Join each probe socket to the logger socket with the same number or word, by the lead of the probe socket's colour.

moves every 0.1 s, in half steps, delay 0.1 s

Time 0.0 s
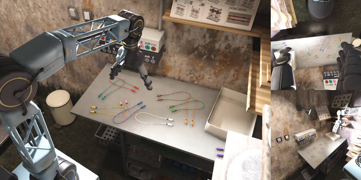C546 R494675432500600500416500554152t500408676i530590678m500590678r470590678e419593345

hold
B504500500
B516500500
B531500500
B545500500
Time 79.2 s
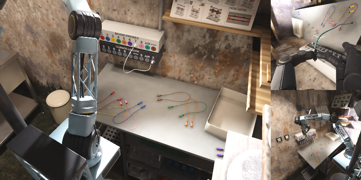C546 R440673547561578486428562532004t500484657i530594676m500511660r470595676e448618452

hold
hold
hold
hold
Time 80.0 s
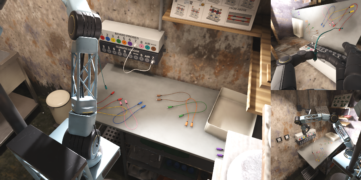C546 R440673547561578486428562532004t500484657i530594676m500511660r470595676e448618452

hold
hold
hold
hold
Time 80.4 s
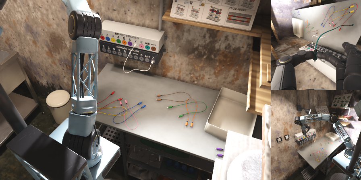C546 R440673547561578486428562532004t500484657i530594676m500511660r470595676e448618452

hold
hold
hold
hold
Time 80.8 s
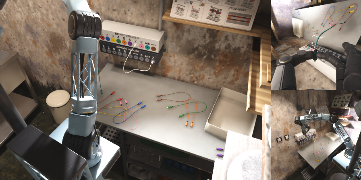C546 R440673547561578486428562532004t500484657i530594676m500511660r470595676e448618452

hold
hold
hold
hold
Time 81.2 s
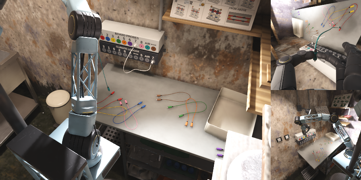C546 R440673547561578486428562532004t500484657i530594676m500511660r470595676e448618452

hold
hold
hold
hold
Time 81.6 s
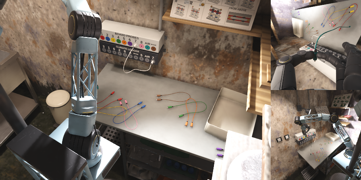C546 R440673547561578486428562532004t500484657i530594676m500511660r470595676e448618452

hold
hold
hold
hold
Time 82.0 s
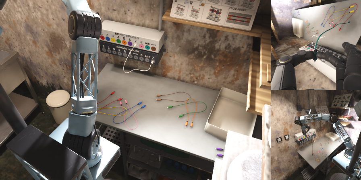C546 R440673547561578486428562532004t500484657i530594676m500511660r470595676e448618452

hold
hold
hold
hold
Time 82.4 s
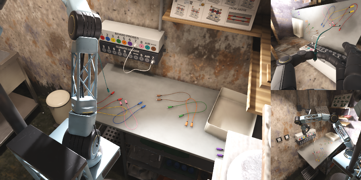C546 R440673547561578486428562532004t500484657i530594676m500511660r470595676e448618452

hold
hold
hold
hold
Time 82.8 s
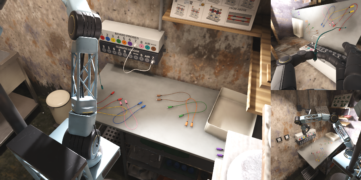C546 R440673547561578486428562532004t500484657i530594676m500511660r470595676e448618452

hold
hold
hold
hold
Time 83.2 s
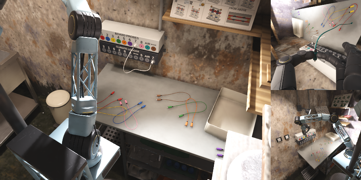C546 R440673547561578486428562532004t500484657i530594676m500511660r470595676e448618452

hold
R522500485498498494500e491484478
R550500468496498489500e492470458
R589498442496498484500e510456432
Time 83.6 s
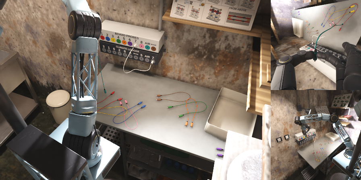C546 R442673547562577486429563531004t500484657i530594676m500511660r470595676e447617451

R621500425496496484500e526450413
R643504414494496485500e527448399
R643504410494498485500e519452400
R641506411494498485500e510458404
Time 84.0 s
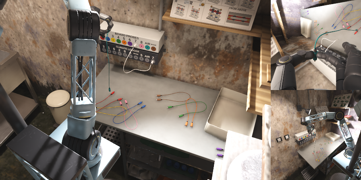C546 R465673532571569484436572527004t500484657i530594676m500511660r470595676e451607434

R641510411494498485500e503466409
R645512409496498484500e498472417
R646516411495498483500
R644520412493498483500
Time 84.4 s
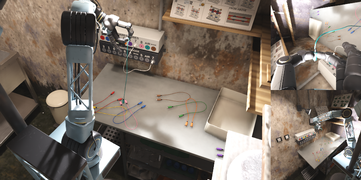C546 R495675513578560483444580523004t500484657i530594676m500511660r470595676e452600415

R644526412494498485500
R642532412496498484500
R633536418495498483500
R605542438493498483500
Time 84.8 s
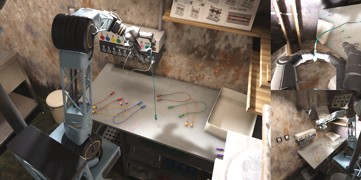C546 R526681494585550482453586519004t500484657i530594676m500511660r470595676e451596403

R567552463494498485500
R521572494
R485592521
R462612541e554532582
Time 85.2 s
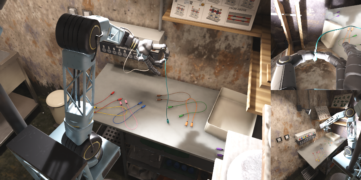C546 R541691485589541481462591516004t500484657i530594676m500511660r470595676e455598406

R452622549e557542598
R448622553500500500500e552552606
R441616557e541558611
R433610560e531564612
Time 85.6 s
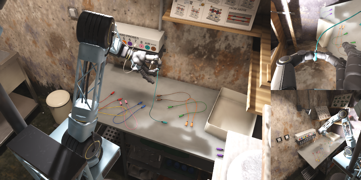C546 R532716494589540481462591516004t500484657i530594676m500511660r470595676e466606425

R430604564e521568610
R426596570e510574608
R422588575e498576606
R423572590e489576599
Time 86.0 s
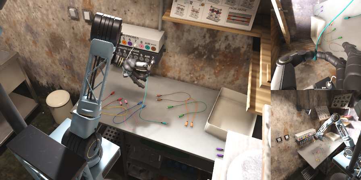C546 R517737507590540481462591516004t500484657i530594676m500511660r470595676e471620448

R436556605t500517490m500473482r500499501e486578591
R464538617t500514492i500499501m500478486r500498501e489576577
R493522621t500516491m500475483r500499501e493570565
R518510607t500517489m500472480e502556549
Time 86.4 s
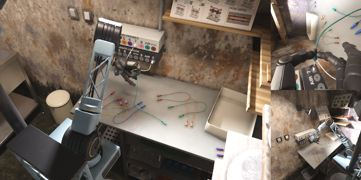C546 R504750529589540481462591516004t500484657i530594676m500511660r470594676e468637468

R531502585t500518488i500501500m500471479r500501500e505544535
R533498562t500519488e506532521
R527498543e505522513
R516496524e504508505
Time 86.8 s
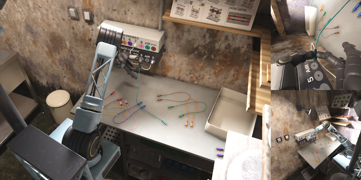C546 R508752547589540480462591516004t500484657i530595677m500511660r470594677e469648477

Rt500516491i500498501m500474483r500498500
Rt500515491i500498500m500475484
Rt500517490i500499500m500473482r500499500
Rt500519488m500470478r500501500
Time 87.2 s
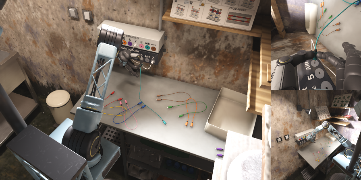C546 R510752551590540481462591516004t500484658i530594677m500511660r470593677e469649477

hold
R502498499i500501500r500501500
hold
hold
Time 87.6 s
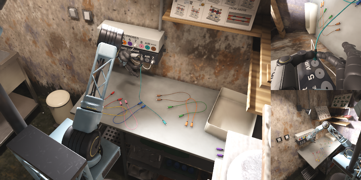C546 R510751551590540482462591516004t500484657i530594677m500511660r470594677e469649477

R502500499
hold
hold
R508504505
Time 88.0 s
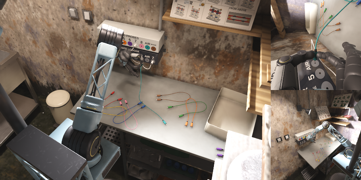C546 R511751551590540482462591516004t500484657i530594677m500511660r470594677e469649477

R520506512
R526508518
R525508520
R520506518
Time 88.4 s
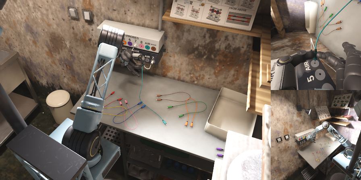C546 R514753553590540481462591516004t500484657i530594677m500511660r470594677e470651478

R515504516
R509500512
R506500510
R507502508
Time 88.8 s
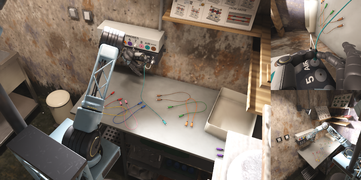C546 R517754556590540481462591516004t500484657i530594677m500511660r470594677e471653480

R509502507
R510502505498500501500
R508502505
R509502507
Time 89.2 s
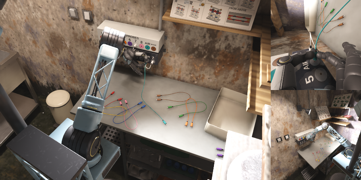C546 R518754558590540482462591515004t500484657i530594677m500511660r470594677e471654480

R507500508500502500500
R505498509502500499500
R502498512
R501496513504500499500
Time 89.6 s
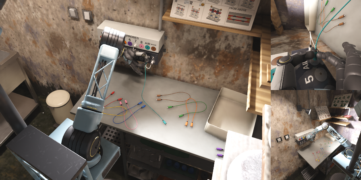C546 R519754558590541484461591514004t500484657i530594677m500511660r470595677e471654480

R499496513504500499500e503504503
R499496513
hold
hold
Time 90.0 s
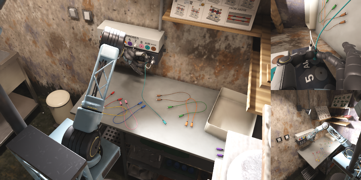C546 R519754559591540487462592514004t500484658i530594677m500511660r470595677e472653480

R500498506501502502500
R503500501500502500500i500501499m500471479
R500500500t500513492i500508496m500479486r500508496
Rt500502498i500519490m500495495r500517491
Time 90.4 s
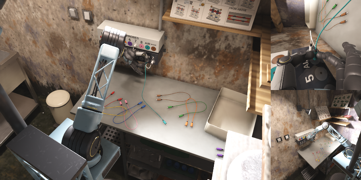C546 R519754559591540488462592513004t500484657i530594677m500511660r470594677e472653479

Rt500494501i500521488m500508500r500529481
Rt500493501i500516489m500510500r500525483
Rt500493501i500511492m500510500r500519485
R501500502i500511491m500505500r500512489
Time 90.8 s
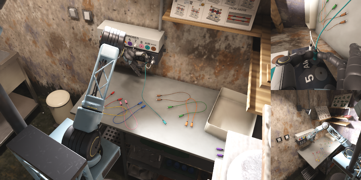C546 R519754559591540487462592513013t500480658i530614666m500516660r470619662e472653480

Rt500499500m500501500r500508492
Ri500504496r500505495
Rr500502498
Rr500499501
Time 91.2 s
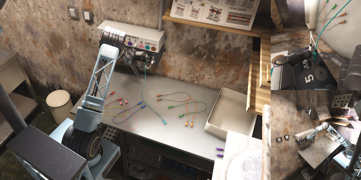C546 R519754559591540487462592513021t500477658i530624657m500521660r470630651e472653480

Rr500498502
Rr500497503
R500500500500500500500r500497503
R499500496502498499500r500497503
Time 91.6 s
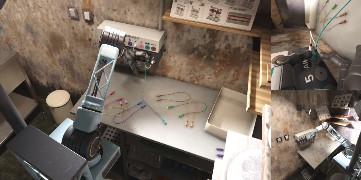C546 R519754559591540487462592513021t500477658i530624657m500521660r470628654e472653480

R498500490504494499500r500497502
R499500486506490498500r500498502
R498500484507488497500
R499502486506490498500
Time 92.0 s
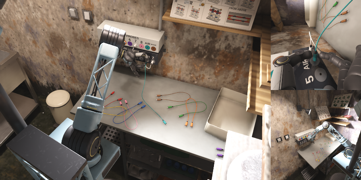C546 R519754557592539494463592514021t500477658i530625657m500521660r470625656e472650478

R498502490504492499500
hold
R499498496
R499500498501500502500
